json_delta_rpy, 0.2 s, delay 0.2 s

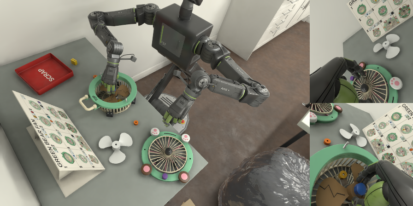R 468 -63 95, -2 -1 -100, 84 54 -2, 33, tips 15 23 124, 24 70 125, 6 71 126, -10 40 65, -21 39 59. L 440 315 199, 0 0 -100, -100 0 0, 54, tips 15 -12 124, 24 -81 125, 6 -81 125, -10 -40 66, -21 -39 60. Base. Camera 921 536 962, -50 -35 -79, -68 72 12

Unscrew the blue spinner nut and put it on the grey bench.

{"right": {"position": {"x": 0.1, "y": 0.8, "z": 0.2}, "rotation": {"roll": -0.1, "pitch": 0.1, "yaw": -2.5}, "grip": 0.20, "thumb": {"thumb_x": 0.1, "thumb_y": 3.3, "thumb_z": 0.0}, "index": {"index_x": 0.0, "index_y": -4.0, "index_z": 0.0}, "middle": {"middle_x": 0.0, "middle_y": 2.1, "middle_z": 0.2}}, "left": {"position": {"x": 0.1, "y": 0.9, "z": -0.3}}}
